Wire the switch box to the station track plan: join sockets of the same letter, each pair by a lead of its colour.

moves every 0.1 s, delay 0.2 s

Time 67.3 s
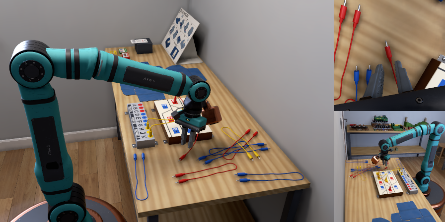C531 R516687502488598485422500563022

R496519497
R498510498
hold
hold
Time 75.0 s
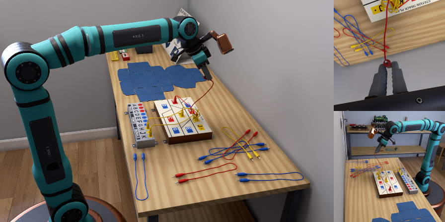C531 R539633540544590507485500599011

R502524454494500535500
R503525457495500529500
R503525460496500521500
R503523467497500513500
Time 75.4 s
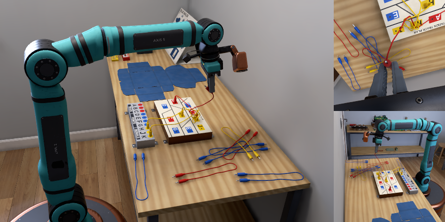C531 R540641526508600502486500599011

R502519474
R501513483
R501508490
hold
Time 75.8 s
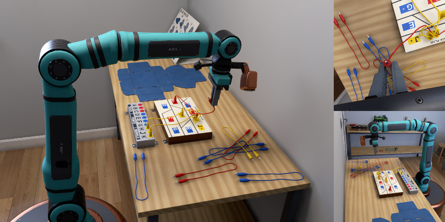C531 R541648515489599499486500599011

hold
hold
hold
R498499502500498501500
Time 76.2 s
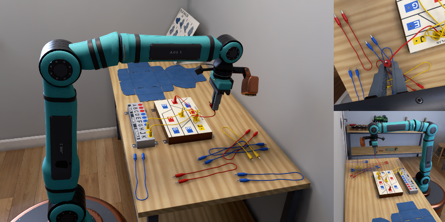C531 R541650513488599498485500599011

R497500504500495501500
R496502508500491503500
R495503511499487504500
R494504514499483505500
R493505517498480506500
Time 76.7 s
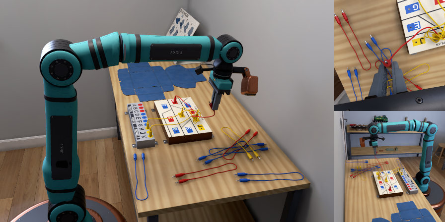C531 R541651514487599498481500598011

R492505517498479506500
R493505516498480506500
R494504513498484505500
R495502510498488504500
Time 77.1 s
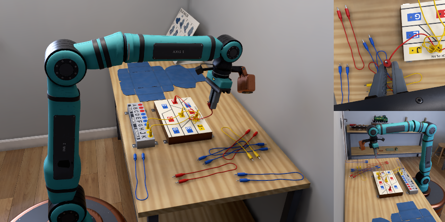C531 R539652519483598493463500593011

R497501507499492502500
R498500504499495501500
R498500502
hold
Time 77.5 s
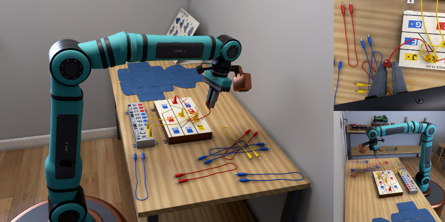C531 R538654522479597488450500586011

hold
hold
R500503495
R502508491
R505515484501500498500
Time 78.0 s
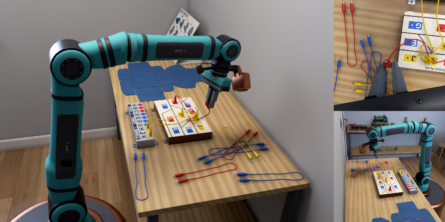C531 R538654523479597487447500585011

R509522478503499495500
R514530472507499489500
R518535469511498484500
R522537472515498477500
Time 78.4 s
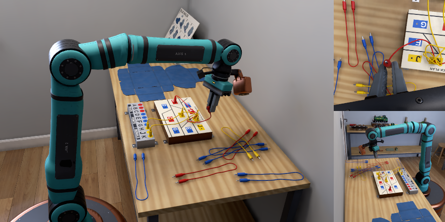C531 R539658519481597488447500585011

R526536476518498472500
R530533483521498469500
R534529491522498467500
R540524500522498468500
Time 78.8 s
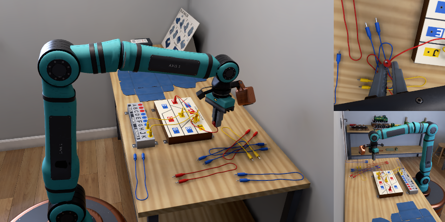C531 R546670510500600501445499584011

R544520509519498471500
R546514519514499479500
R546509526509500487500
R542504531505500493500
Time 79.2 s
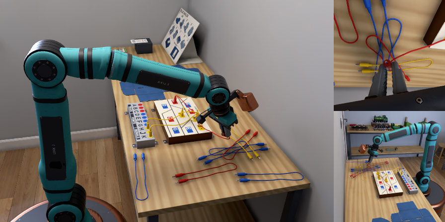C531 R557678509532592523442499582011

R536501532
R526499529
R519498524
R512498516
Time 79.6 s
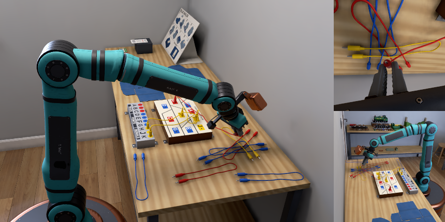C531 R571681517541586530442500582011

hold
R503498505
R500499502
hold
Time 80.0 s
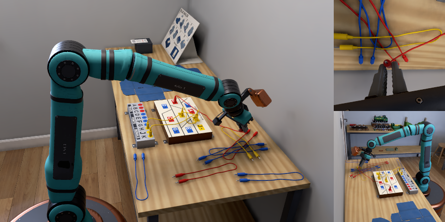C531 R576681523542585530442500582011

R499499500
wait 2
R499490503
R498479506
R497460511
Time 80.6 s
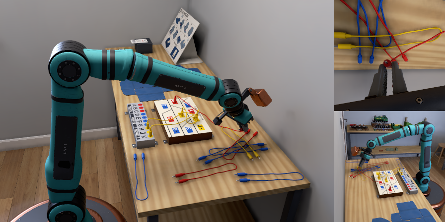C531 R576681524542585530442500581011

R495444516
R493428522
R490417528
R486412534500501499500
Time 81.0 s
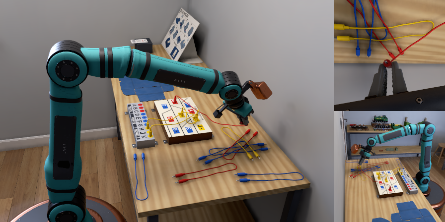C531 R576674526542585530442500581011

R482411539
R477414544501503498500
R472417548501504498500
R467422552502505497500
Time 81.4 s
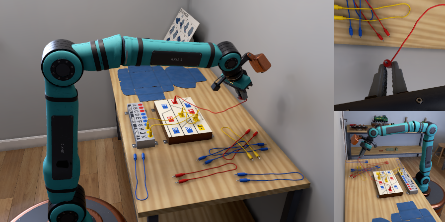C531 R573647536543585530443500582011

R463426556502505497500
R459432560503506497500
R457436564503507496500
R453442567503508496500
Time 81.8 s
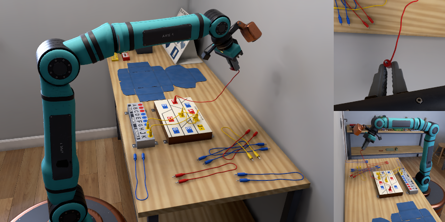C531 R566625549546584529446501584011

R451448569503508496500
R449455572503509495500
R448462574503509495500
R446471578503509495500
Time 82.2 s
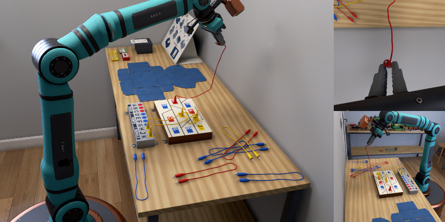C531 R553606569551582527453501588011

R446479579503509495500
R446490581503509495500
R447500581503509495500
R449512582502508495500
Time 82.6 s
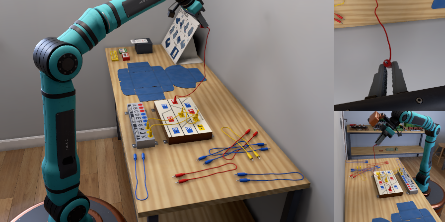C531 R536594596559578523463501593011

R451524580502508496500
R456538577502507496500
R461549571502507496500
R469563562501506496500
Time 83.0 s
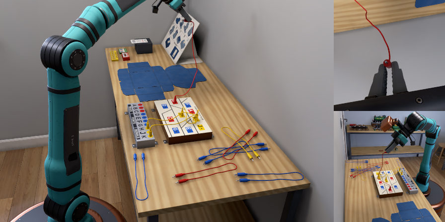C531 R521596622565574518472501596011

R477574553501505497500
R486583541501504498500
R494590530501504498500
R501593517
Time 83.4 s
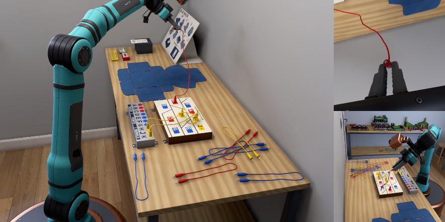C531 R511611641569571515478501598011

R508595506
R515594495
R520593485
R524590476
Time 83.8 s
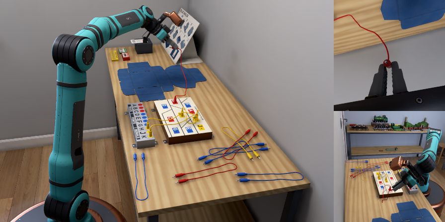C531 R510639651571569512482500598011

R525587470
R522580469
R518572473
R512559480
